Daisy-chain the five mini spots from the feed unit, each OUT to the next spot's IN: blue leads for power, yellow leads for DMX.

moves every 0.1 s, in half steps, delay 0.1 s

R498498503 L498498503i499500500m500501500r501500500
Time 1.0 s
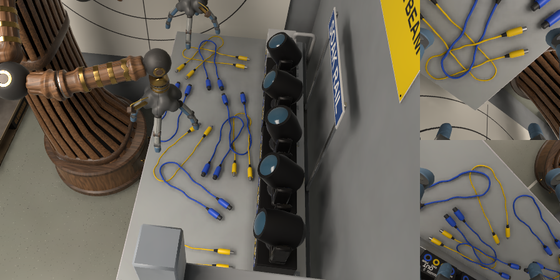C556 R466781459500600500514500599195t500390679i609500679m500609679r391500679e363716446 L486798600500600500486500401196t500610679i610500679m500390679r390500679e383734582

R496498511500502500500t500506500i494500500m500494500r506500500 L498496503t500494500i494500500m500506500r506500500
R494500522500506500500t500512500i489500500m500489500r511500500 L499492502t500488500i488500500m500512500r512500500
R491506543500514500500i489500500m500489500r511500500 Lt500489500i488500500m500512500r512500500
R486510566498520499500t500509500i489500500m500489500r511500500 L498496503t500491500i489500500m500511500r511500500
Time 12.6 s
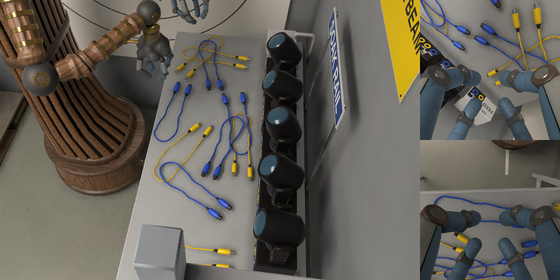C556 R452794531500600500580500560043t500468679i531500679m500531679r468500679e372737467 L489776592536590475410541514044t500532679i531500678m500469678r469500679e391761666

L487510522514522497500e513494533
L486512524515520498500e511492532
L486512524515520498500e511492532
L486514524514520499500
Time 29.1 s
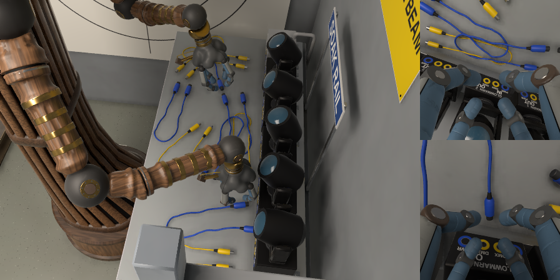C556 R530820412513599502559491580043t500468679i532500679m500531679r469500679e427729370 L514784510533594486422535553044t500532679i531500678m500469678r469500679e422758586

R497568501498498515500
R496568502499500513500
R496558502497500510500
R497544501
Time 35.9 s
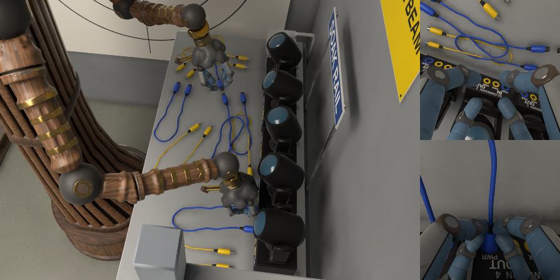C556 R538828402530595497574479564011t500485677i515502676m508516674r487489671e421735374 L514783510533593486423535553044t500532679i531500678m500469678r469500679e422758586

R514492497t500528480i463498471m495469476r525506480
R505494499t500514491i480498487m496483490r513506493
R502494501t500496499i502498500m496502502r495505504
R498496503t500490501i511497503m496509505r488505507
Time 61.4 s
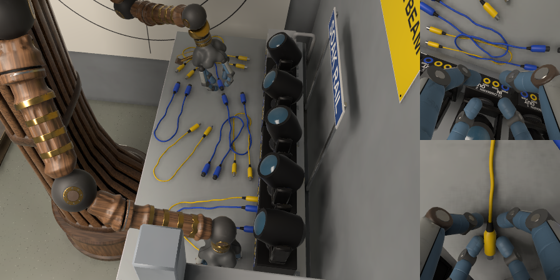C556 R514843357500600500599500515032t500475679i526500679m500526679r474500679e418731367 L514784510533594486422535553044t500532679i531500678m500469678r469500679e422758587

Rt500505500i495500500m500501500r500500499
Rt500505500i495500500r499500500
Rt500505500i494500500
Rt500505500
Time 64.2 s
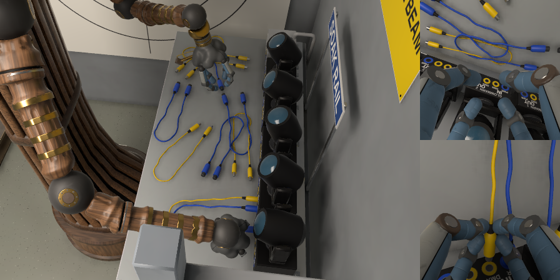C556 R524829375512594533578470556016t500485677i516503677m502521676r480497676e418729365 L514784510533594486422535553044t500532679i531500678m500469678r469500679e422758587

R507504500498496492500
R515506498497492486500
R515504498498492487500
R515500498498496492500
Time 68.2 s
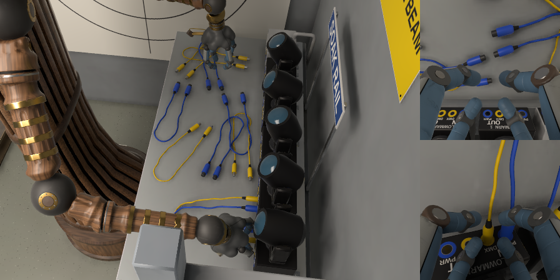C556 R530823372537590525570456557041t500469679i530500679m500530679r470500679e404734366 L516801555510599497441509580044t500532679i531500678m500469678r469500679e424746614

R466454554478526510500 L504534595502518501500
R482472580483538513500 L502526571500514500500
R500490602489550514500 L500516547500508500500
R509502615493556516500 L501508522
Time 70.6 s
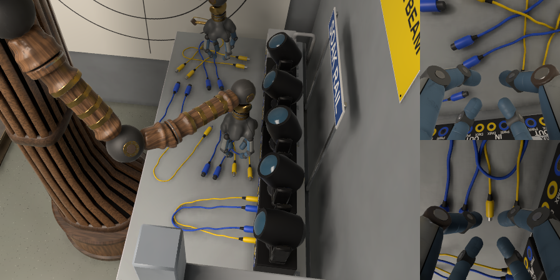C556 R531819456499599485565490425039t500471679i529500679m500529679r471500679e443743411 L517808575509600497452507587044t500532679i531500678m500469678r469500679e419740626

R498498496 L496498495
hold
hold
R497516498504500500500 L498498499
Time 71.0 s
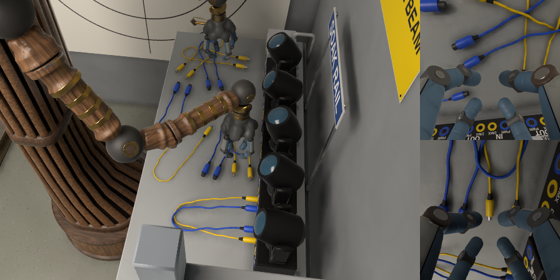C556 R531819456499599485565490425039t500471679i529500679m500529679r471500679e443743410 L517808574509600497452507587044t500532679i531500678m500469678r469500679e419740626

R497536498510500499500
R498556496513502498500
R498570496515502498500
R498570496515502498500e491506504
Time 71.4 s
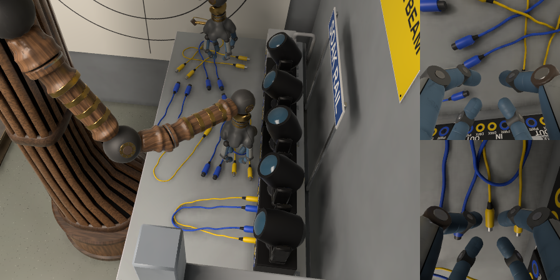C556 R531828456499600493565495424039t500471679i529500679m500529679r471500679e440745411 L517808574509600497452507587044t500532679i531500678m500469678r469500679e419740626

R498558496511500497500
R498546496
R497534498t500504500i496500500m500497500r503500500
R498520499t500505500i494500500m500495500r505500500
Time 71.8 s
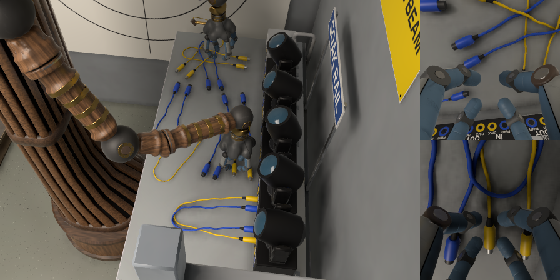C556 R531841456500600499564500424038t500471679i529500679m500529679r471500679e439746413 L517808574509600497452507587044t500532679i531500678m500469678r469500679e419740626

R497512501t500506500i494500500r506500500
Rt500506500i494500500m500495500r506500500
R495504497t500506500i494500500m500499500r501500500
Rt500506499i494500499r500500499
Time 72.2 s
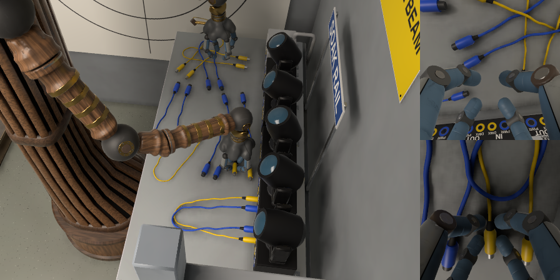C556 R531843456500600499564499424027t500478679i522500679m501525680r476500680e439747414 L517808574509600497452507587044t500532679i531500678m500469678r469500679e419740626

Rt500506499i494500499
Rt500501499i499500499m499498499r502500499
Rt500503498i494500497m500492497r509500497
Rt500507496i489500494m500486494r515501494
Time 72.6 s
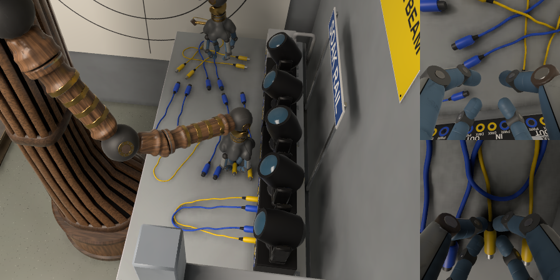C556 R531843456500600499564499424024t500482679i519500679m500525679r475499679e439747414 L517808574509600497452507587044t500532679i531500678m500469678r469500679e419740626

Rt500510495i485500492m500483492r517501492
Rm499485492r515502492
R497500498m498486493r514502493
R497490498i487499493
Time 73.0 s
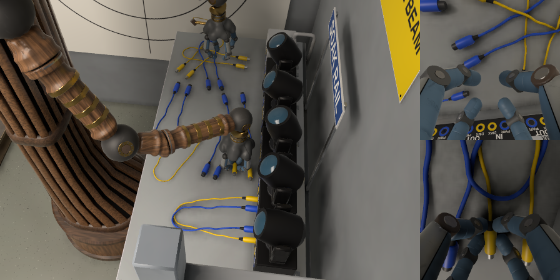C556 R531843456500600499564499424019t500483678i517501678m502522678r478499678e439747414 L517808574509600497452507587044t500532679i531500678m500469678r469500679e419740626

R497478498
R498458492500492500500
R494442483499478502500e505490473
R493436465498458503500e509482457
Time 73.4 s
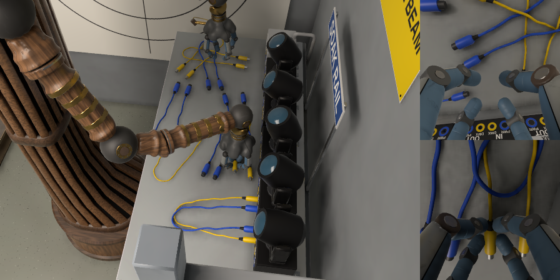C556 R531837455500600499568499427019t500483678i517501678m502522678r478499678e437747412 L517808574509600497452507587044t500532679i531500678m500469678r469500679e419740626

R492438451495438504500e512474449
R492442444493428508500i487498492m496487493r514503493e518468446
R490450443491424511500e525462447
R490464443488424512500e529460452
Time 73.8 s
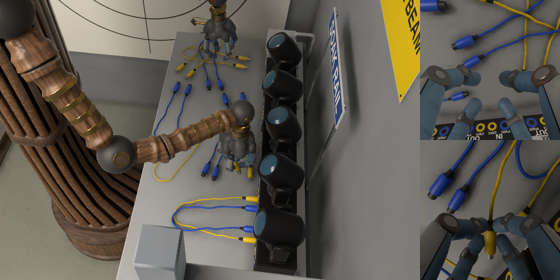C556 R529824445498600494594500466019t500483678i517501678m502522678r478499678e438743401 L517808574509600497452507587044t500532679i531500678m500469678r469500679e419740626

R491476445486426512500e531458456
R490488447483428513500i487497493e530458462
R490500447479428511500e527462467
R490518450476432509500e523468474
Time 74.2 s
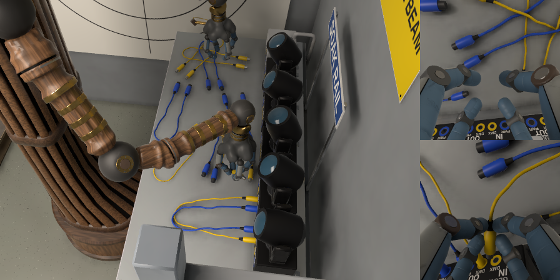C556 R527820432497598481597508522019t500483678i517501678m501522678r478499678e442735391 L517808574509600497452507587044t500532679i531500678m500469678r469500679e419740626

R494532452477438507500e519474483
R504536465484454504500i487496493r514504492e518482497
R513532478489474503500e520490510
R513524489495488501500e520496514
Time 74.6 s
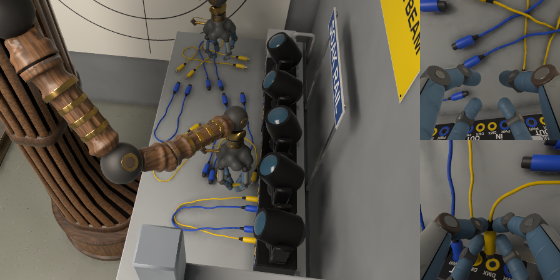C556 R528827423504594466580518557019t500483678i517500678m501522678r478499678e446729386 L517808574509600497452507587044t500532679i531500678m500469678r469500679e419740626

R512512496
R505504499
Rm496487494r514505493
hold
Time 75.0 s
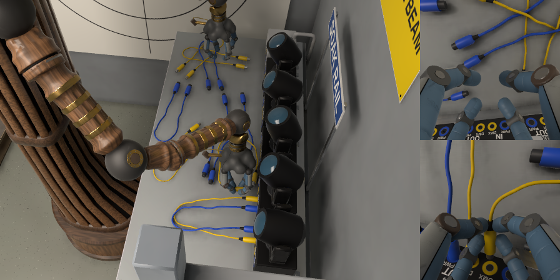C556 R530830422504593465578519560019t500483678i517500678m501522678r478499678e448729388 L517808574509600497452507587044t500532679i531500678m500469678r469500679e419740626

hold
R508500498500500496500
R518500497499500495500
R519500495499500495500i488495493r514505492
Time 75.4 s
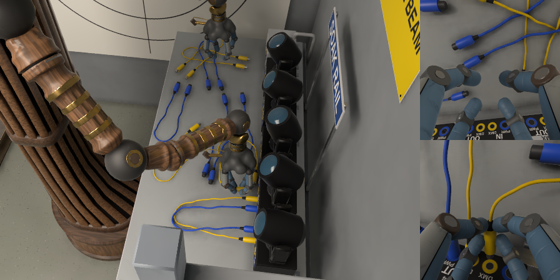C556 R532830422506593465578518560019t500483678i517500678m501522678r478499678e448729388 L517808574509600497452507587044t500532679i531500678m500469678r469500679e419740626

R518498497499500495500
R514498497
R511498497
R508498498
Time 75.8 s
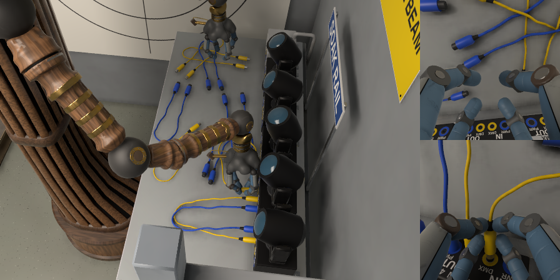C556 R536830422508593464579516559019t500483678i517500678m501522678r478499678e450728390 L517808574509600497452507587044t500532679i531500678m500469678r469500679e419740626

R507498497m495486493r514506493
R507498497
R505498499
hold
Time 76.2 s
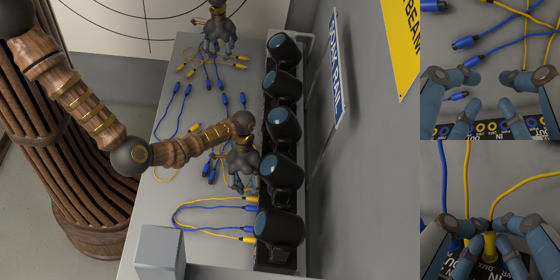C556 R538830421508593464579516560019t500483678i517500678m502522678r478499678e451728391 L517808574509600497452507587044t500532679i531500678m500469678r469500679e419740626

R504498498
Ri488495493m494488493
R504498498
Rt500512493i483495491m494483491r519507490
R502498497499498490500t500522486i469496479m494470480r532506479
R502500497498496480500t500531477i458496466m494458467r544506466
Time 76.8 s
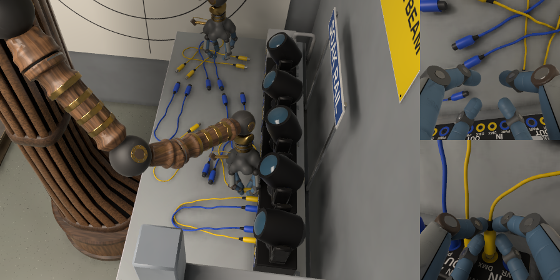C556 R538830421509593464578516560019t500483678i517500678m502521678r478499678e451728390 L517808574509600497452507587044t500532679i531500678m500469678r469500679e419740626

R499498497497494477500i458496465r543506465
R498496499496492475500r542507467e475506480
R503494499496490475500r539509469
R504492500497492477500i458493466m490462470r536510471
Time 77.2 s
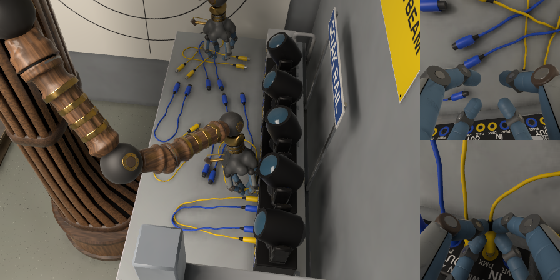C556 R538830421525589463577505564012t500486676i516501677m505517676r485496675e445730386 L517808574509600497452507587044t500532679i531500678m500469678r469500679e419740626

R509488501t501528479
R512486500499498495500
R519484500t501527479i459490466r534513471
R522484499t500527480i459498466m494462469r535505470
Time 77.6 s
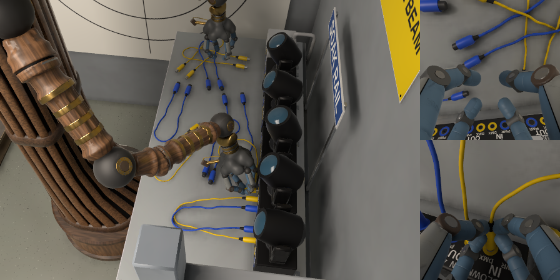C556 R538829421534587463575500566011t500486676i516502677m506517676r486495675e442731384 L517808574509600497452507587044t500532679i531500678m500469678r469500679e419740626

R525486496
R524490495
R525492494
R527492493
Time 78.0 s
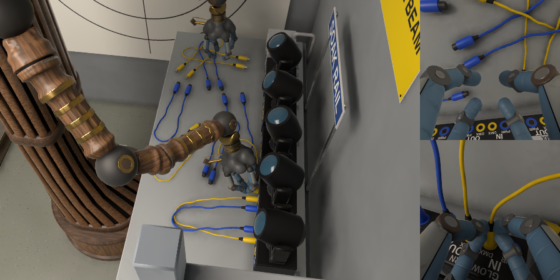C556 R540828422533587463575500566009t500486676i516502676m508515675r487493674e443730384 L517808574509600497452507587044t500532679i531500678m500469678r469500679e419740626

R527492493
hold
hold
R515494495t500515491i477499485m496481487r519504487
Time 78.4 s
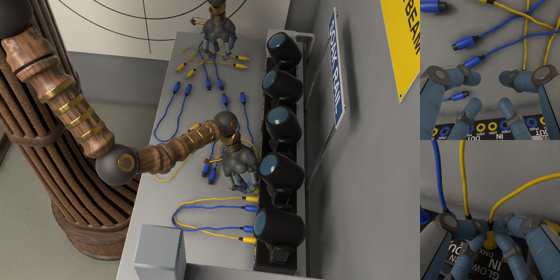C556 R540828421532587463575501566009t500485676i516501677m509514675r488492674e444730385 L516808574509600497452507587044t500532679i531500678m500469678r469500679e419740626

R505496496t500501500i499500500m500501500r500501500
R501498498t500499500i501500500r499500500
R496500500t500499499i501500500m500502500r498500500
Rt500499498i500501499m500503500r498500499
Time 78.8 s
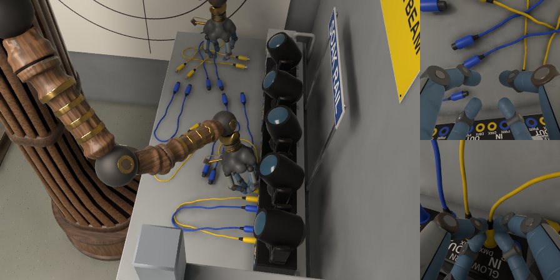C556 R541828422534586463575499567012t500483678i518500678m508514675r486493675e443730384 L517808574509600497452507587044t500532679i531500678m500469678r469500679e419740626

R496498500t500502499i498501499m501500500r501500499
R492492502t500496500i504500500m499506501r495501501
R487484506501500498500t500489502i511499501m496511503r489504503
R475468506507500500500t500488502i513498501m494511503r487505504e488492477
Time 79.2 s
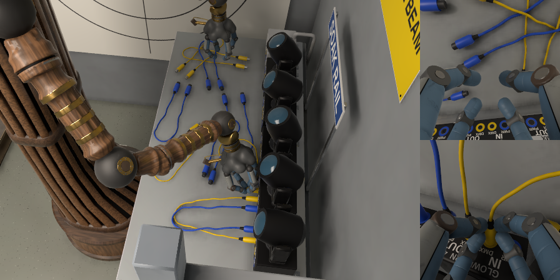C556 R540827422535586462575499567015t500482677i519502677m509517675r485493674e442730383 L517808574509600497452507587044t500532679i531500678m500469678r469500679e419740626

R465454505514502504500t500497502i504499501m494504503r495505503
R461450500522506506500i498499501m496500502r499504502
R461454500528514507500m497499501
R475472506529532510500r500501500
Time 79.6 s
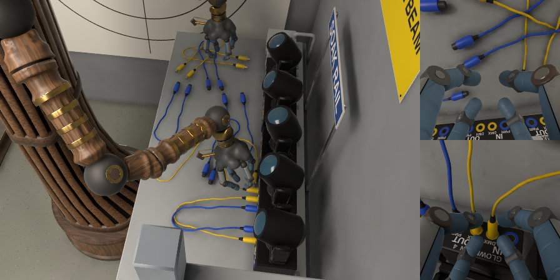C556 R533819423533590471576493565032t500474679i528500679m502526679r475498678e435729376 L517808574509600497452507587044t500532679i531500678m500469678r469500679e419740626

R490488517528548512500i499500500
R501500526529558510500e506532545
R506504529529564506500e502532548
R505504526532564501500e485538545
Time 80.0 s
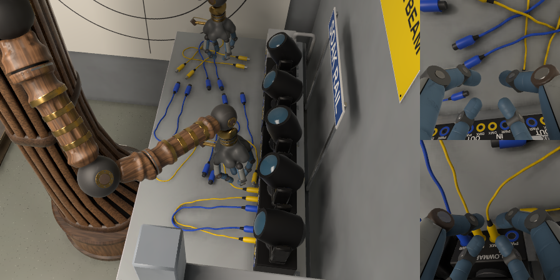C556 R530816427519597483593488534031t500475679i525500679m500525679r475499678e432734380 L517808574509600497452507587044t500532679i531500678m500469678r469500679e419740626

R504502525535562495500e467542541
R502502524534560485500e449548539
R502504524529560478500
R502508527525560470500
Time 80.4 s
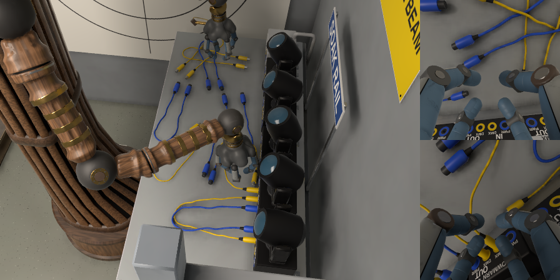C556 R532817434518598501597483483031t500475679i525500679m500525679r475499678e424744389 L517808574509600497452507587044t500532679i531500678m500469678r469500679e419740626

R504514528516560465500e415560580
R504520528508558463500e426544570
R503524530504554463500e433538574
R502520524502542469500
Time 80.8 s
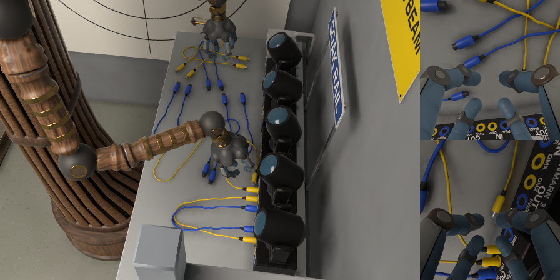C556 R534820440541591501572468439031t500475679i525500679m500525679r475499678e406756404 L517808574509600497452507587044t500532679i531500678m500469678r469500679e419740626

R500512516501528479500
R499504506498514487500
hold
hold
